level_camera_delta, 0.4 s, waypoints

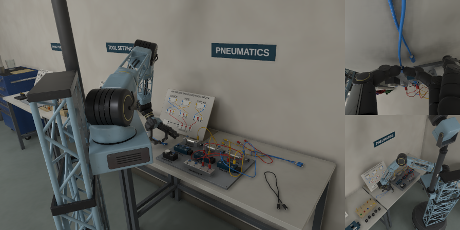R -113 764 1473, 40 80 -45, 85 -14 50, 5, tips 0 -17 159, 30 107 170, 0 11 159, -30 106 171. Camera 795, -2 37 93, 100 6 0

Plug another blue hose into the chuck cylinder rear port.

R500458500500499500496t500508494i500496502m500490495r500489505
